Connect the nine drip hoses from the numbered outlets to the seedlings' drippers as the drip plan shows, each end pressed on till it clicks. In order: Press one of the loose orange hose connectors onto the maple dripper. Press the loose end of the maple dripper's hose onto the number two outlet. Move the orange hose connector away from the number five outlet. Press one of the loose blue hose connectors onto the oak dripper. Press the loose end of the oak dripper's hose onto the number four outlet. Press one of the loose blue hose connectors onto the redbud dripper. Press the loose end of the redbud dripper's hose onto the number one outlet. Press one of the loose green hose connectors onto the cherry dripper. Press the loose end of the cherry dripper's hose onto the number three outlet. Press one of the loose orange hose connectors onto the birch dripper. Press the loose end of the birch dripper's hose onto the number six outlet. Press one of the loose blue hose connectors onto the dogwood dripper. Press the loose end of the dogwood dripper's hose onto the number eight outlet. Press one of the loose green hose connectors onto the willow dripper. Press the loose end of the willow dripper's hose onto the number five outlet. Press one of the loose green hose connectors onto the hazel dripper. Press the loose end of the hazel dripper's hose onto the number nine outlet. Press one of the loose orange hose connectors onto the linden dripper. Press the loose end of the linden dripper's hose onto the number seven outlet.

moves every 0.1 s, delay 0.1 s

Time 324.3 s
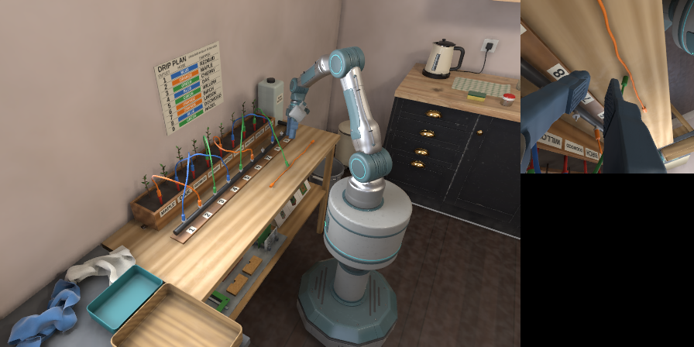C537 R542726622487594468522471407024e585611574

R507524454497510491500
R504526459497509492500
R500525469498508494500
R497523478498506496500
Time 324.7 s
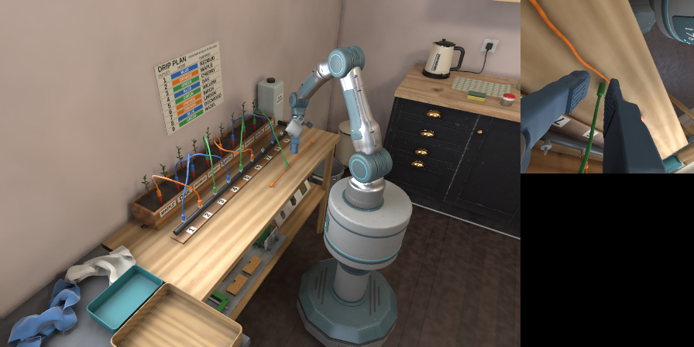C537 R544736604494594465505465406024e583609569

R494521486499504497500
R494518492499502498500
R496509496
R499502498
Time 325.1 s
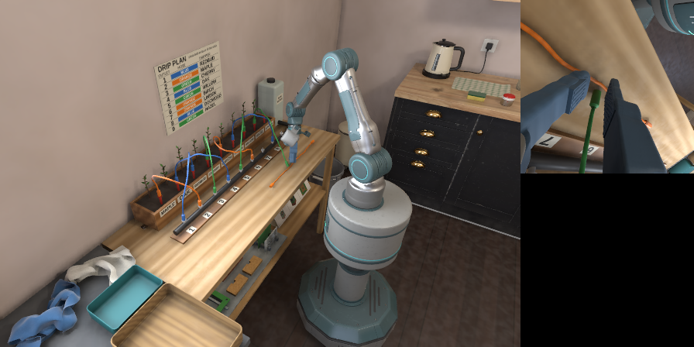C537 R541745599496593464498464407024e579612571

hold
hold
R497502499500498500500
R493505499499495499494
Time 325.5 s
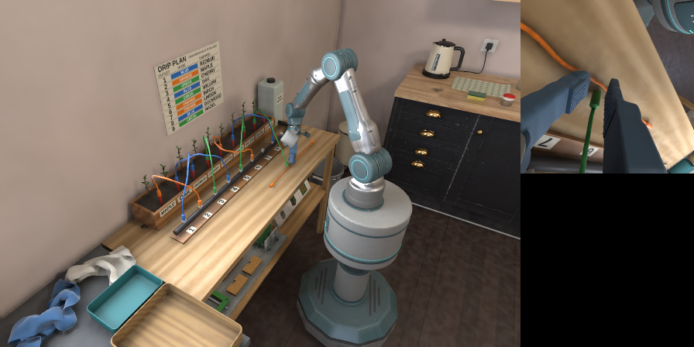C537 R541746599496593464499464407024e577613572

R489506498499494499500
R488505497500496500500
R490503496500498500505
R493502497
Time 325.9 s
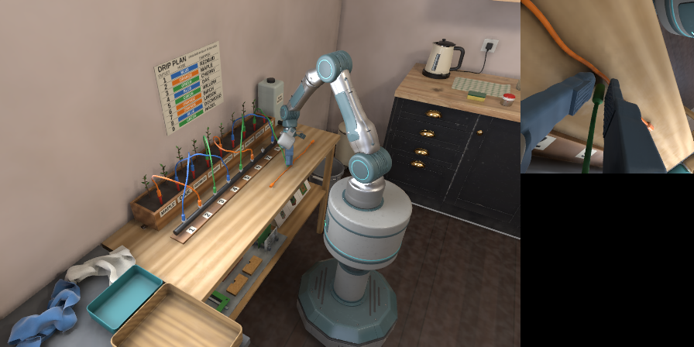C537 R536748599499593463504463407018e574615573

R496501499
hold
hold
R501499499500500501482
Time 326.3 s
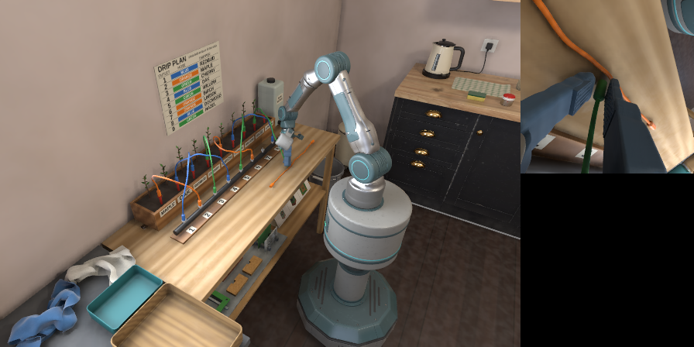C537 R535749598500593463504463407018e572616574

hold
hold
hold
hold
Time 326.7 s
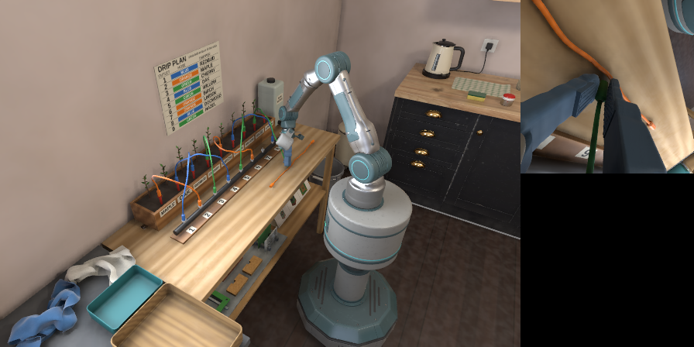C537 R535749598499593463505463407012e572616574

hold
R501489499501500500500
R501478499501499501500
R501463498503497505500
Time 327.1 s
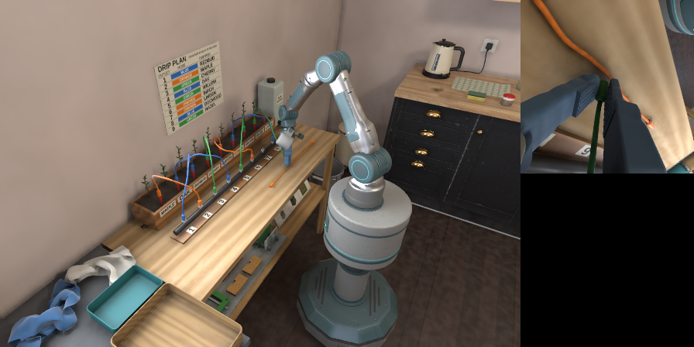C537 R535745598499593463505464407012e574614571

R501454499505495509500
R501447503507494513500
R500446509507492514500
R499449520507492514500
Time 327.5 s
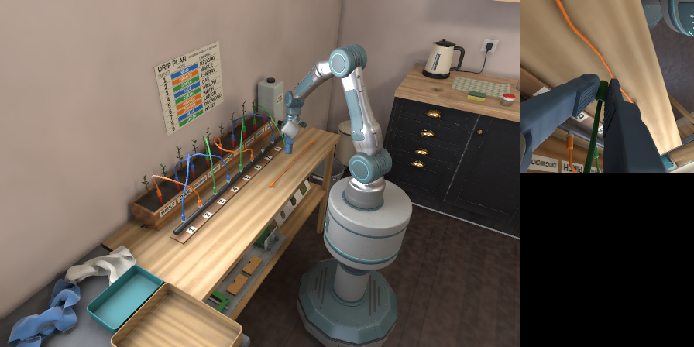C537 R535725600486595471519474405012e586604558

R497452528507493514500
R497456536507493513500
R496459539507494512500
R496464543506494511500
